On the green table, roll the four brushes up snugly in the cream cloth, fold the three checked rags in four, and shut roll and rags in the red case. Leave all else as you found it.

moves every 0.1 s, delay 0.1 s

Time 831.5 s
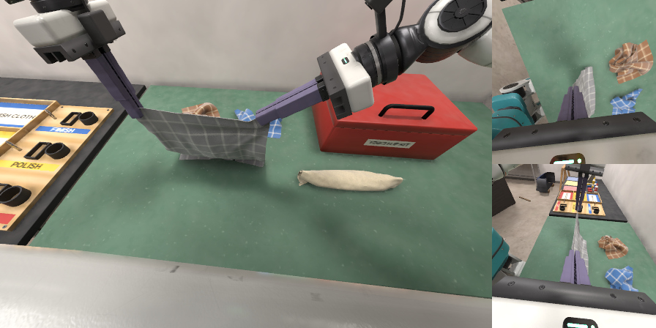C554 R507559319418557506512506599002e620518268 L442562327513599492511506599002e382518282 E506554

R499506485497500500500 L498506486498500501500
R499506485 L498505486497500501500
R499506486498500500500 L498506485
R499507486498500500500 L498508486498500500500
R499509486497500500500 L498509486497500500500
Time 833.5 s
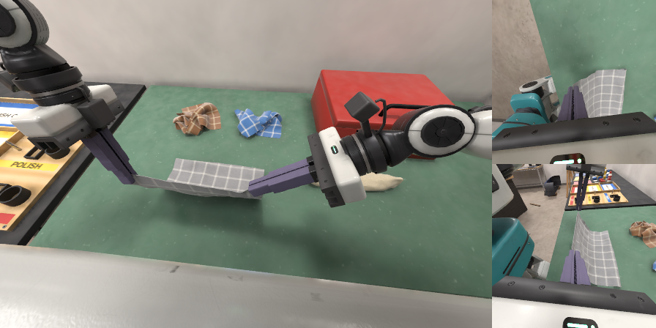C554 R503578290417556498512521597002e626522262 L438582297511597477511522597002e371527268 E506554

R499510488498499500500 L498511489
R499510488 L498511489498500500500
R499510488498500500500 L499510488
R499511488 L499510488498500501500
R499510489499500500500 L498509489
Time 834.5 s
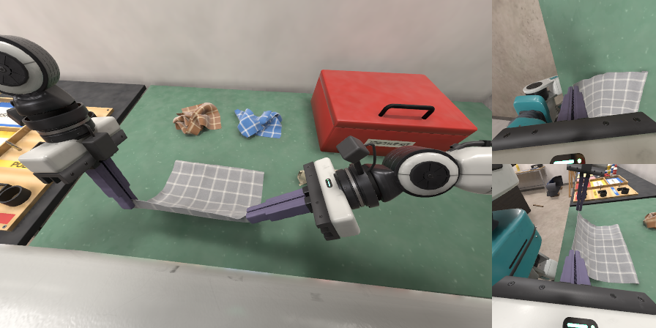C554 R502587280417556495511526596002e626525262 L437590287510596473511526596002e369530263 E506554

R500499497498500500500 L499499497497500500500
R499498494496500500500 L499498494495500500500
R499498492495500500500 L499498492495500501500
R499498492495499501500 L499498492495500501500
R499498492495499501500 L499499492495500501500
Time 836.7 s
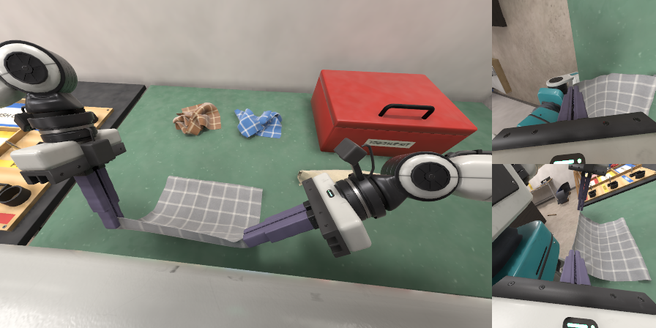C554 R501584269415550481509550586002e627529261 L436588276508586449510550586002e370531266 E506554

R502482509504500499500e502484496 L501482509504500499500
R502479511505500499500 L501479511505500499500
R501479511506500499500 L501479511505500500500
R501479511506500499500 L502479511506500500500
R501479510505500500500 L502479511506500499500
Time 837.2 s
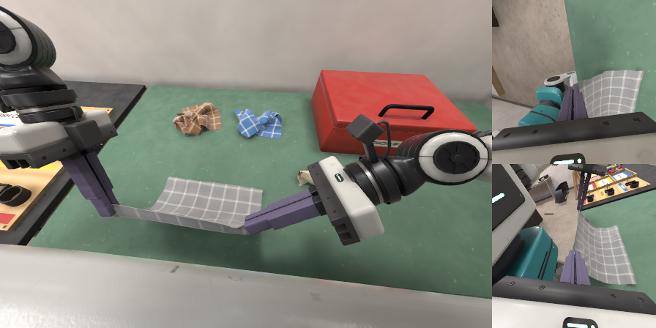C554 R501576273416552485510543590002e627523259 L436579280509589456510543589002e370528266 E506554

R501479511505500500500 L501479511505500499500
R501478511505500500500 L501480511505500500500e502490502
R502480511505500499500 L501481512506500500500
R502482511506500499500 L501482511506500499500
R501483511506500500500 L501483511505500499500
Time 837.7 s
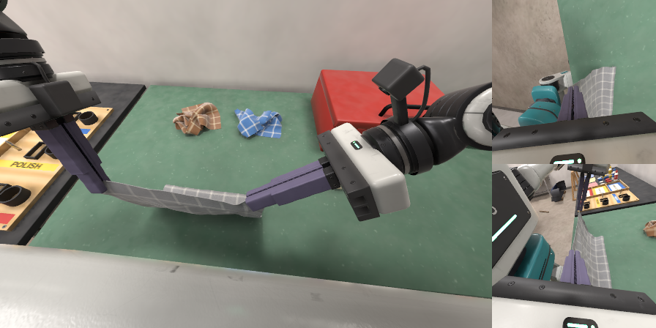C554 R502564279417554490511533594002e627518257 L437568287510594466511533594002e371523267 E506554

R501484511506500500500 L501484511505500499500
R502484512506500499500 L502484511506500500500
R501483512506500499500 L502483511506500500500
R501483511506500499500 L501483512506500500500
R501484511506500500500e498491498 L501484512506500499500
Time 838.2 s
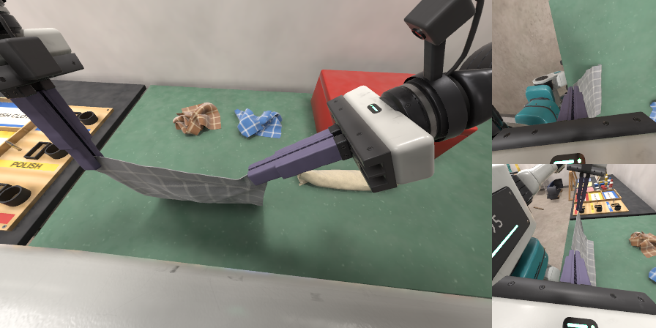C554 R503555285417556496511523597002e627514256 L438558293511596476511523597002e373520269 E506554

R501487510505500500500 L501488510505500499500
R501491509504500500500 L501492509504500500500
R502493510504500499500 L501493510504500500500
R502494510504500499500 L501493510504500499500
R501493509504500500500 L501494509504500499500
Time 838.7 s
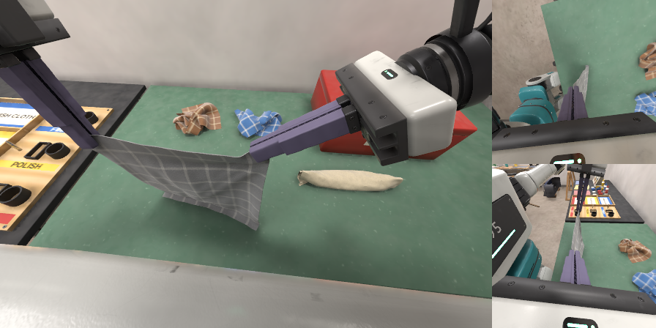C554 R503549291418557501511514598002e626511256 L439552298512598485511514598002e374518270 E506554

R501494509504500500500 L501494509504500500500
R501497511503500499500 L501497511504500500500
R502501512502500499500 L501501512503500500500
R502503512502500500500 L501503513502500500500
R502503513503501500500 L501503513502500500500
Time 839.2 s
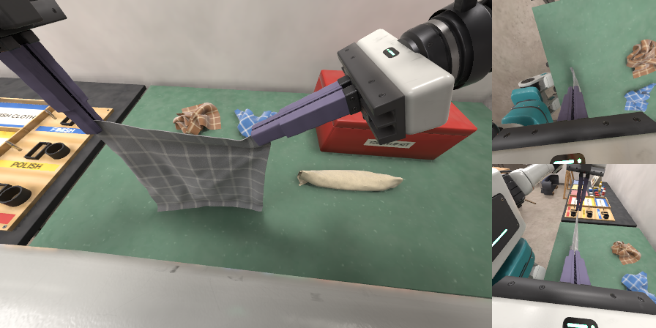C554 R504547297418557505511508599002e625511257 L439550304513599491511507599002e375517272 E506554

R501502513 L501502512503500500500
R501502512502500499500 L501502512503500500500e501498501
R502502512503500499500 L502502513503500499500e502496501
R502502512503500500500 L502502512503500499500
R502502513502500500500 L501502512503500500500
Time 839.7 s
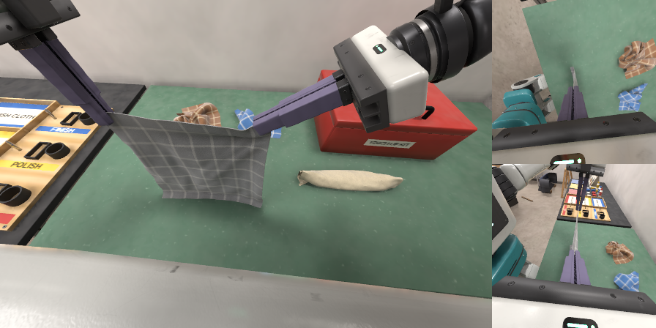C554 R505548303419558507511503599002e624512259 L440551311514599495511503599002e376516273 E506554

R501503513502500500500 L501503513502500500500
R501507513 L501507513
R502510514 L502511514501500500500
R502512515 L502512515
R502512515 L501512515
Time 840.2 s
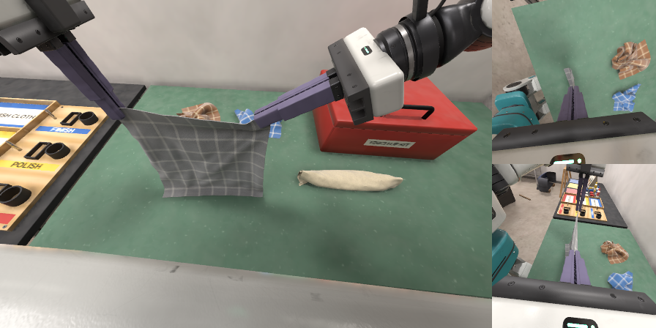C554 R506551311418557509511501599002e623514263 L441555318514599498511501599002e378517276 E506554

R502512515 L502512514
R502511515e496501506 L502512515
R502512515e496501506 L502511515
R502511515e496505507 L501512515
R502512514501500499500 L501512514
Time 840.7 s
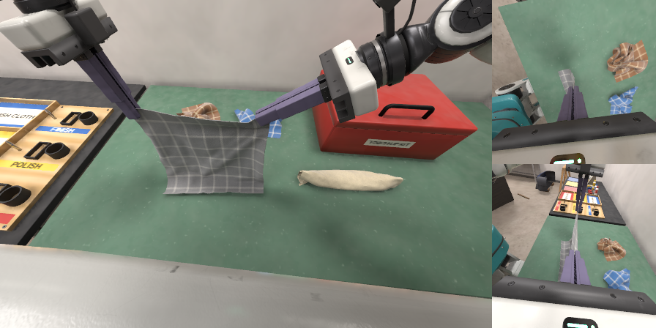C554 R506557319418557509511501599002e621516267 L442561326514599498511501599002e380518280 E506554

R502512514 L502512514
R502514514 L502513514
R502515513 L501515513
R501516512 L501517512
R501516512 L501516512
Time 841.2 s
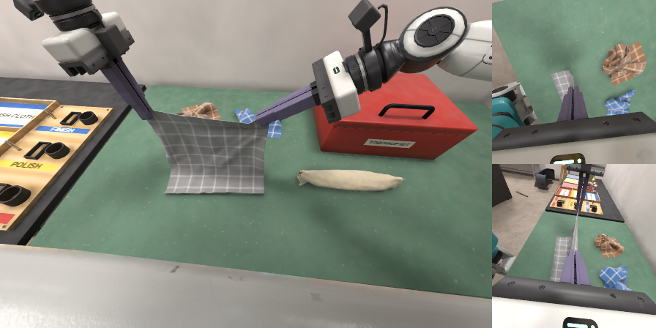C554 R507565326419557509511500599002e619521271 L443568334514599498511501599002e382521283 E506554

R502516512 L501516512e504501505
R502516512 L502515512
R502516512 L502515512
R501516512 L501517512
R501516513 L501516513
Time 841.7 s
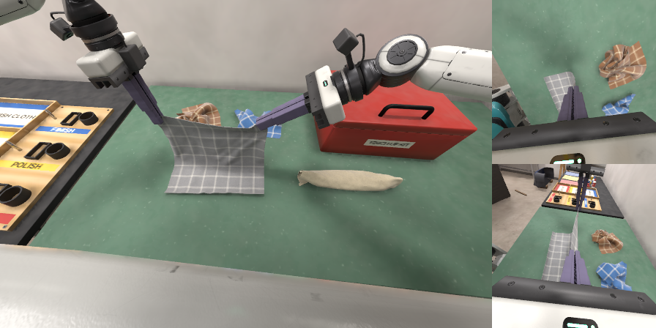C554 R508574333419557509511500599002e616526275 L443577340514599498511500599002e385523286 E506554

R502515513 L501516512
R502516512 L501516512
R502515511500501500500 L501515511
R501509507 L501509507
hold
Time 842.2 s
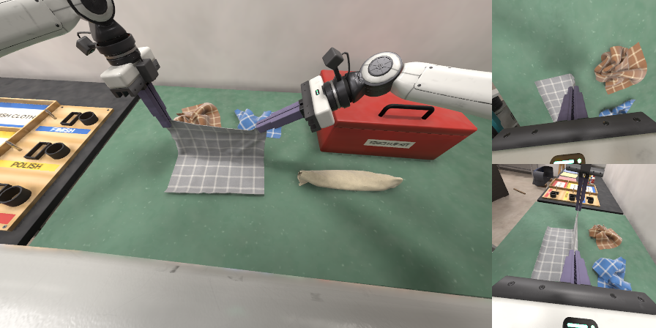C554 R509583340419557509511500599002e613532278 L444586347514599498511500599002e388526290 E506554

R500500500
hold
hold
hold
R500503495501499499500 L499502494501500500500
R500505491502499499500 L499504489502500500500
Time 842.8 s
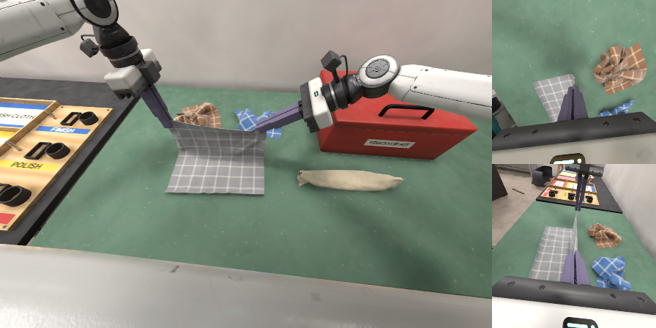C554 R509583340419557510512500599002e613532278 L444587347514599498511500599002e388526290 E506554

R500506489503500499500 L499505486502500500500
R500507489503500498500 L499505486502500499500
R500506490503500498500 L499506486502500499500
R500506489503500498500e503494496 L499506486502500500500
R500507489e504495496 L499506486502500500500e491500489
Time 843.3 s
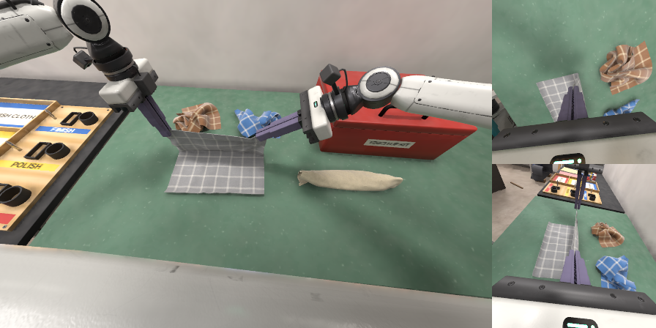C554 R509587335420559512511495599002e616532276 L444590340515599502511496599002e382528284 E506554

R500507489502500499500 L499505486502500500500
R500508489503499498500 L500506487503500500500
R500510488504500498500 L499510487502500500500
R500510489504500498500 L499510488502500499500
R500511488503500498500 L499510488503500499500
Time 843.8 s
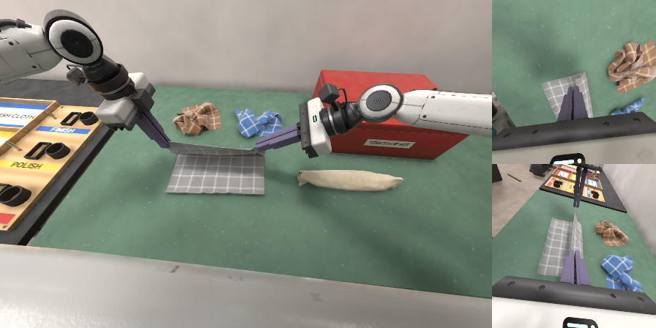C554 R509591329422560515511489599002e618530273 L443594333515599507511491599002e377529278 E506554

R500511488503500498500 L499509487503500500500
R499510488503500499500 L499509487503500500500
R500510488503500499500 L499510488503500500500
R500511488503500498500 L499510488502500500500
R500511490503500498500 L499510489502500500500
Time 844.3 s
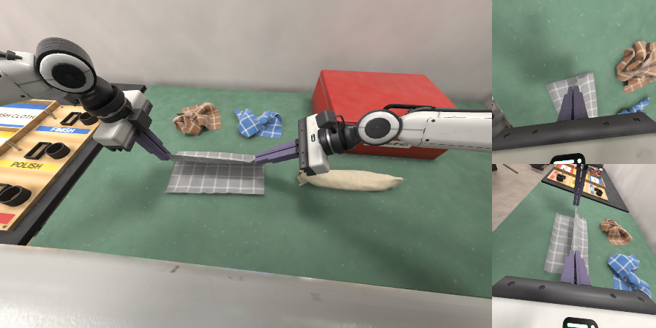C554 R508597322423561519511483598002e619529272 L443599326515598513511485598002e373532272 E506554

R500511491503500498500 L499510491502500499500
R500512492503500498500e492482506 L500510492502500499500
R499512492504500498500e486474510 L499510492502500500500
R499511491503500498500 L499510491503500500500
R500510491503500498500e471463516 L499509491
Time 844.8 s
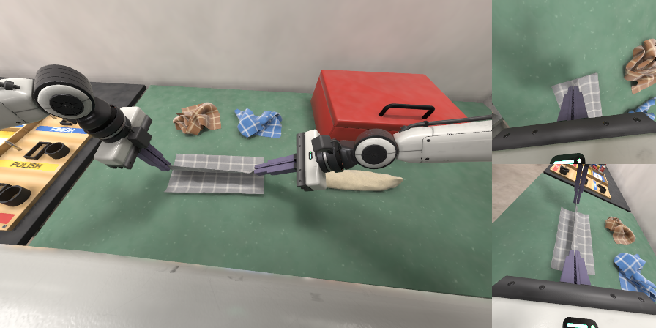C554 R508603317425562523510476597002e616521274 L443604321516597517511482598002e370533267 E506554

R500511492503501498500e475473514 L499510491502500500500
R501511494503501498500e487492508 L499510492502500500500
R502510495503501498500e495502504 L501508494502500500500
R501508496503500498500e500505502 L500506496502500500500
R500507496502500498500 L499506496502500500500
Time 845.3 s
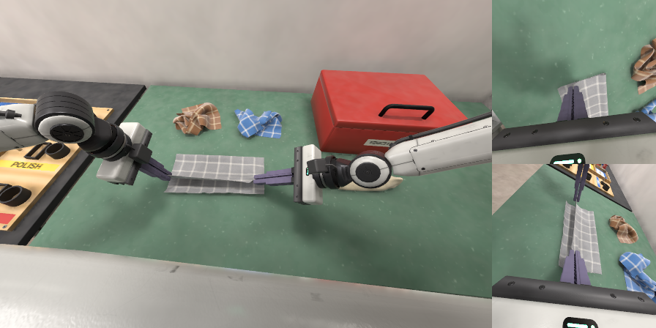C554 R508609313427563528511470595002e607512279 L443610317516596521511477597002e368535263 E506554

R500506497502500499500e499504502 L499505497
R500506497502500499500e502507501 L500505497501500500500
R501506498502501499500 L500506497502500500500
R501504498
L500501499
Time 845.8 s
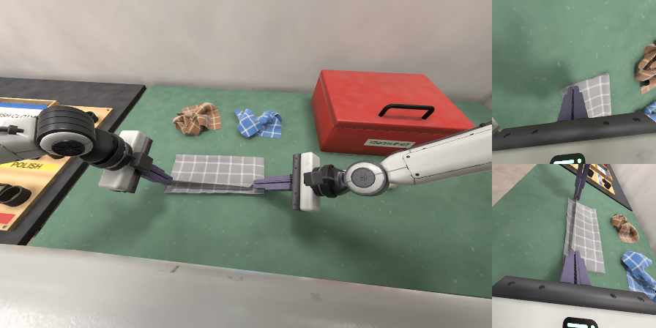C554 R508612311429563530510466594002e607515281 L443613315516596524511475596002e368536261 E506554

hold
hold
R500500500499500500510 L499499499500500500510
R501499499499500500518 L499499499500500500518
R501498499 L499499499
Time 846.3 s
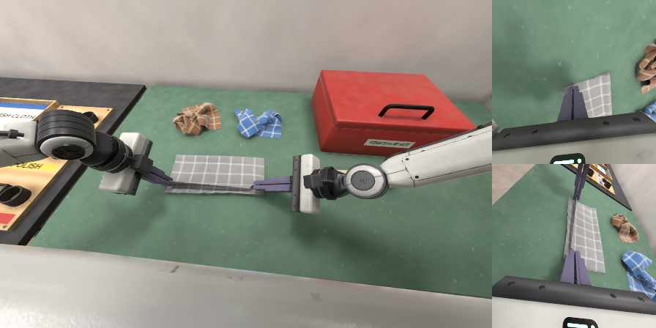C554 R508612311429563531511466594002e607515281 L443613314517596524511474596002e368536261 E506554

R501498499499500500528 L499499499500500500528
R500497500499500500500 L499499498
R500497500499500500510 L500499498500501500510
R500497499 L500499498
R501497499498500500500 L499498498
